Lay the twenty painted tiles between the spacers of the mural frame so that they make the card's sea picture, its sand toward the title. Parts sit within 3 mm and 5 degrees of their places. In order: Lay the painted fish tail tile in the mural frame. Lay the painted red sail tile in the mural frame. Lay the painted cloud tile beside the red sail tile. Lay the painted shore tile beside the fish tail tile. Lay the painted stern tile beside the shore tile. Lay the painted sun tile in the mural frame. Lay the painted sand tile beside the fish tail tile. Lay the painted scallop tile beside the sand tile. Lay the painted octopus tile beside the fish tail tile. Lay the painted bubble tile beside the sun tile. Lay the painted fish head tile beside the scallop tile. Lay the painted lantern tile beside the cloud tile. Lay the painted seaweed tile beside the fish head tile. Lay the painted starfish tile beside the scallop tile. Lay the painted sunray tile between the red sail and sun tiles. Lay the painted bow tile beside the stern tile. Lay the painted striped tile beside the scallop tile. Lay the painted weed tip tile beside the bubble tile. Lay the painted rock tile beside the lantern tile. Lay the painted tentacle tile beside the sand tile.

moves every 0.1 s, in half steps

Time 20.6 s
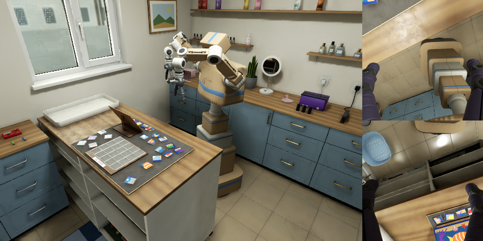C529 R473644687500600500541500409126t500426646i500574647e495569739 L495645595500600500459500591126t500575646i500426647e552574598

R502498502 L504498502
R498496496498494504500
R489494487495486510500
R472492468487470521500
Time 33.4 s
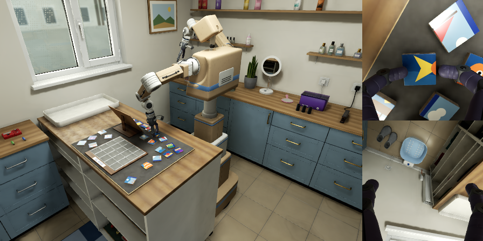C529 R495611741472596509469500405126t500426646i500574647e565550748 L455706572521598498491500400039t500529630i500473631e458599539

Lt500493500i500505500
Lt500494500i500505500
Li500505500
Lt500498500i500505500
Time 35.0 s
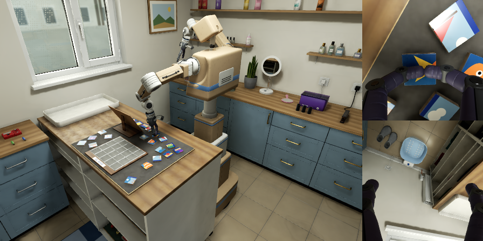C529 R495611741472596509469500405126t500426646i500574647e565550748 L455706572521598498491500400000t500509631i500495631e458599539

L504496500t500495499
L504492500t500499499i500503498e496496500
L502486500t500499498i500504497e500494498
L502478500t500499498e504496496
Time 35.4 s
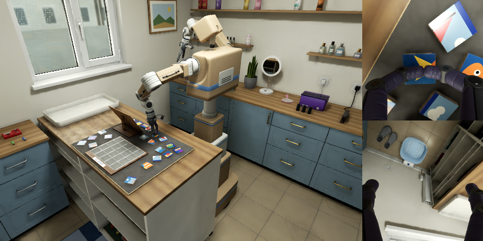C529 R495611741472596509469500405126t500426646i500574647e565550748 L455704572521598498491500400000t500509630i500495631e459599538

L498472494500508500500e509494491
L489470483500518500500t500498499i500504498
L472470462500540500500
L452474435500566500500
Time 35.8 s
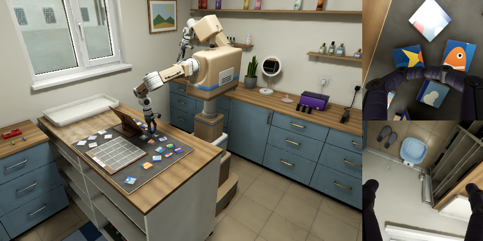C529 R495611741472596509469500405126t500426646i500574647e565550748 L450698565520598494469500405000t500509630i500496631e461598536

L441478420500582500500i500503498
L437482416498586500500
L436488414498588502500t500499499
L436492414498590502500
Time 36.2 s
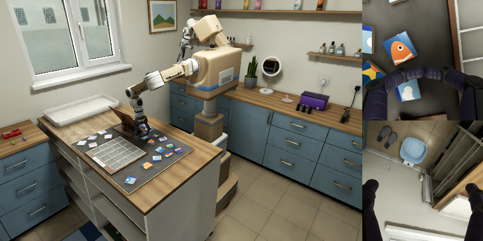C529 R495611741472596509469500405126t500426646i500574647e565550748 L436696547512598484418501443000t500509630i500496630e463596535

L436496414498590502500
L434498414498588502500e504502498
L434498412498588502500
L432496412498590502500i500502498
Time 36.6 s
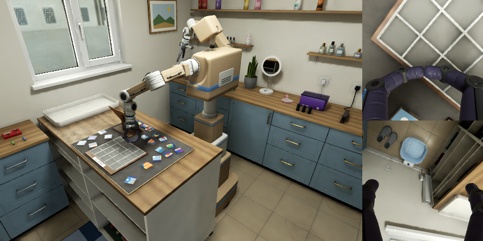C529 R495611741472596509469500405126t500426646i500574647e565550748 L421696528501598480400501504000t500509630i500496630e464596534

L434498412498590504500
L434504412500590504500
L443508423498578502500i500502499
L461512448498554502500
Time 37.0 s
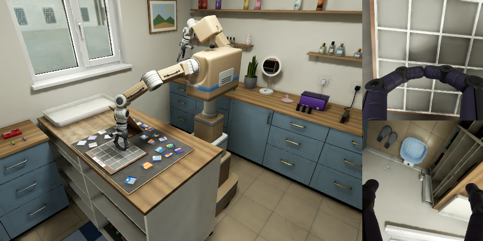C529 R495611741472596509469500405126t500426646i500574647e566550748 L408698511489598484419501559000t500509630i500495630e461596537

L478510473498530504500
L493502488
hold
L504496500500500500500
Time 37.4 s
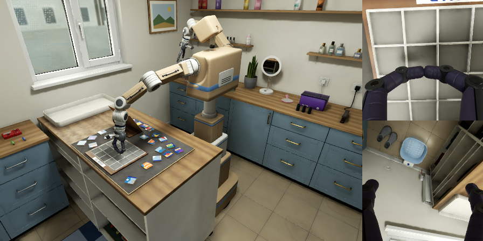C529 R495611741472596509469500405126t500426646i500574647e566550748 L406699509486598484425500566000t500509630i500495630e459598538

hold
hold
hold
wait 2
L504492502
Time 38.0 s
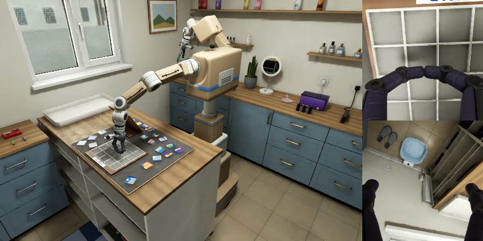C529 R495611741472596509469500405126t500426646i500574647e566550748 L406699509487598485425500566000t500509630i500495630e458598538

L506492504
hold
hold
L504496502
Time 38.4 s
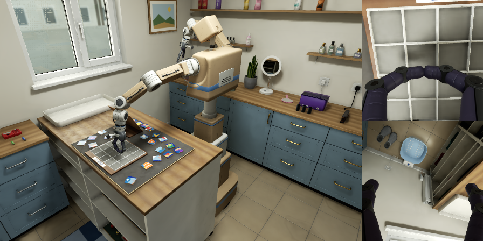C529 R495611741472596509469500405126t500426646i500574647e566550748 L406698509487598485425500566000t500509630i500495630e459598538

L513494511500488500500t500502500i500499500
L524492527500472500500t500513503i500486503
L544494555500446500500t500522504i500473503
L561496578500424500500t500523503i500472503
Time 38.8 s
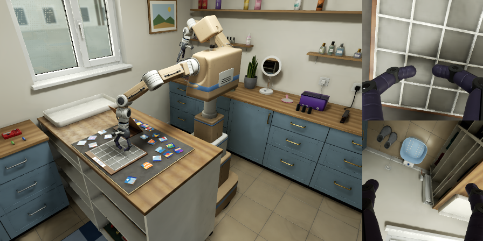C529 R495611741472596509469500405126t500426646i500574647e566550748 L413698518492598481409500541031t500525633i500478633e462596536

Re496500498 L568496588500414500500i500481501e511504491
L568496586500414500500
L568498590500410498500i500497500
L570498590500410498500t500499500
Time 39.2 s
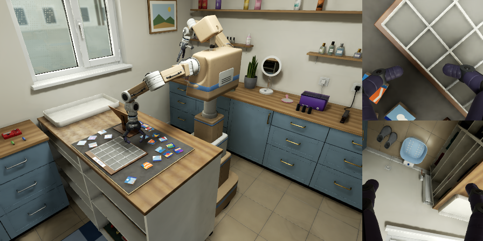C529 R495611741472596509469500405126t500426646i500574647e565550748 L427698536504598479403499478054t500536633i500465634e464596534

L570498588502412498500
L570498588502410498500
L572498590502410498500i500501500
L570498588502412498500
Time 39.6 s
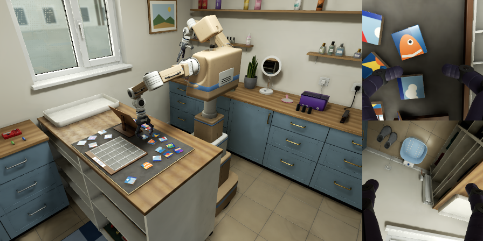C529 R495611741472596509469500405126t500426646i500574647e565550748 L442698556515598486436499423052t500534633i500465634e462597536

L570502588502412498500
L568508586502414498500
L552514565502434498500
L535514540502460498500
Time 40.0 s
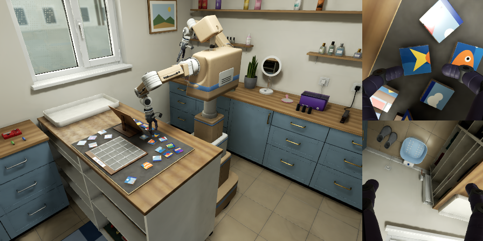C529 R495611741472596509469500405126t500426646i500574647e565550748 L453700571520598496485499401052t500534633i500466634e459597537

L519508519502480498500
hold
hold
hold
hold
